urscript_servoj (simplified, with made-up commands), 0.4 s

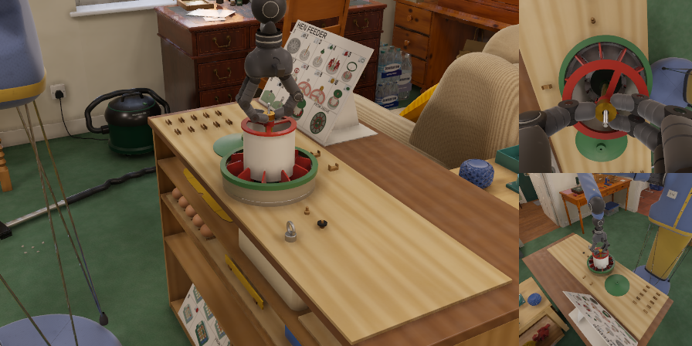R joints 104 48 -118 120 -70 -1 -10, 642 -267 182, 0 1 -100, -98 18 0, 15, tips 0 -22 158, 15 15 159, -15 15 160. Torso joints 782. Base. Camera 66 -1439 706, 38 81 -46, 90 -43 -1
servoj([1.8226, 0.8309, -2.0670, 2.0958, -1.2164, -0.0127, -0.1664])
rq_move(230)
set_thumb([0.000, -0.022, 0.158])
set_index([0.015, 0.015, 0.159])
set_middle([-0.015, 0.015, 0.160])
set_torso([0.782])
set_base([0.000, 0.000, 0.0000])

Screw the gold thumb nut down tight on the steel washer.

servoj([1.8028, 0.8368, -2.0460, 2.0927, -1.2286, -0.0173, 0.6032])
rq_move(255)
set_thumb([0.000, -0.011, 0.153])
set_index([0.015, 0.006, 0.155])
set_middle([-0.015, 0.006, 0.156])
set_torso([0.785])
set_base([0.000, 0.000, 0.0001])
